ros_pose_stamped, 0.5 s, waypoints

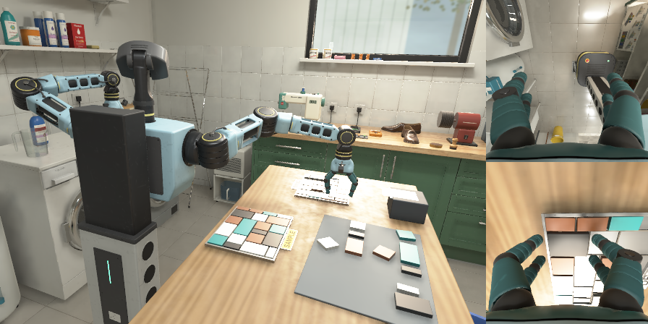R 418 -627 40, 0 -4 -100, 0 100 -4, 69, tips 19 -42 131, 19 43 131, -19 43 131, -19 -44 131. L 301 349 200, -1 1 -100, 0 -100 -1, 112, tips 19 66 131, 19 -66 131, -19 -66 131, -19 66 131. Base. Camera -748 -644 522, 89 32 -32, 35 -94 3
right_pose: {position: {x: 0.4184, y: -0.6265, z: 0.0398}, orientation: {x: -0.002, y: -1.000, z: 0.018, w: 0.002}}
right_gripper: {position: 0.0693}
right_thumb: {thumb_x: 0.0187, thumb_y: -0.0422, thumb_z: 0.1309}
right_index: {index_x: 0.0186, index_y: 0.0433, index_z: 0.1313}
right_middle: {middle_x: -0.0186, middle_y: 0.0434, middle_z: 0.1312}
right_ring: {ring_x: -0.0186, ring_y: -0.0435, ring_z: 0.1311}
left_pose: {position: {x: 0.3008, y: 0.3486, z: 0.2003}, orientation: {x: -1.000, y: -0.002, z: 0.004, w: 0.004}}
left_gripper: {position: 0.1117}
left_thumb: {thumb_x: 0.0186, thumb_y: 0.0661, thumb_z: 0.1310}
left_index: {index_x: 0.0186, index_y: -0.0661, index_z: 0.1311}
left_middle: {middle_x: -0.0186, middle_y: -0.0661, middle_z: 0.1311}
left_ring: {ring_x: -0.0186, ring_y: 0.0661, ring_z: 0.1310}
base: {forward: 0.0000, left: 0.0000, turn_left: 0.000}

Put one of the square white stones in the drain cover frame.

right_pose: {position: {x: 0.3309, y: -0.6581, z: 0.0607}, orientation: {x: -0.011, y: -1.000, z: 0.011, w: 0.001}}
right_gripper: {position: 0.0514}
right_thumb: {thumb_x: 0.0187, thumb_y: -0.0360, thumb_z: 0.1309}
right_index: {index_x: 0.0186, index_y: 0.0358, index_z: 0.1314}
right_middle: {middle_x: -0.0186, middle_y: 0.0359, middle_z: 0.1314}
right_ring: {ring_x: -0.0186, ring_y: -0.0360, ring_z: 0.1313}
left_pose: {position: {x: 0.3007, y: 0.3487, z: 0.2004}, orientation: {x: -1.000, y: -0.002, z: 0.003, w: 0.004}}
base: {forward: 0.0001, left: -0.0002, turn_left: 0.000}
